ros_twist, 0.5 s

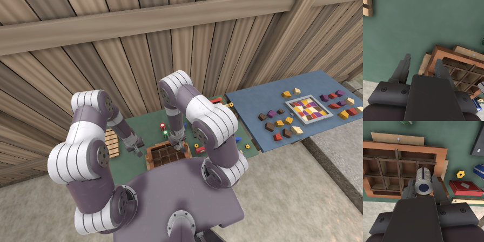R 310 -92 115, 1 0 -100, 26 -97 0, 38. L 356 148 98, -1 -1 -100, 13 -99 0, 57. Base. Camera 8 -20 908, 50 -16 -85, -31 -95 0

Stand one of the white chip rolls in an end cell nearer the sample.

right_twist: {linear: {x: 0.001, y: -0.015, z: -0.021}, angular: {x: 0.00, y: 0.00, z: 0.00}}
right_gripper: {position: 0.032}
left_twist: {linear: {x: 0.000, y: 0.000, z: 0.000}, angular: {x: 0.00, y: 0.00, z: 0.00}}
left_gripper: {position: 0.057}
cmd_vel: {linear: {x: 0.000, y: 0.000}, angular: {z: 0.000}}
